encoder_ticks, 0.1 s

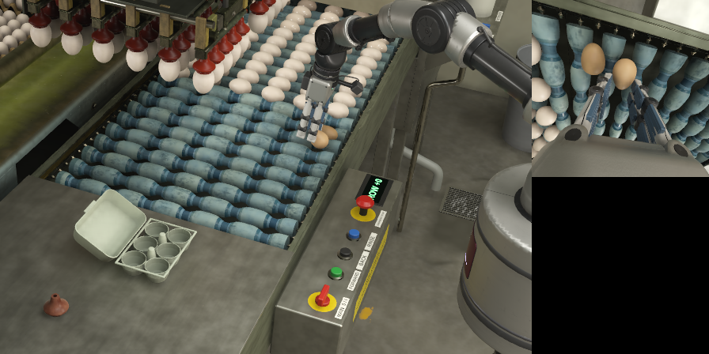R joints 30 72 52 5 50 -33, 613 -323 23, 13 0 -99, 0 100 0, 36. Torso joints 236. Camera 161 1491 1177, 24 -78 -58, -94 -34 8
2393,2864,2643,2101,2615,1670,36,236

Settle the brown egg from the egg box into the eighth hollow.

2393,2880,2635,2101,2607,1669,34,236
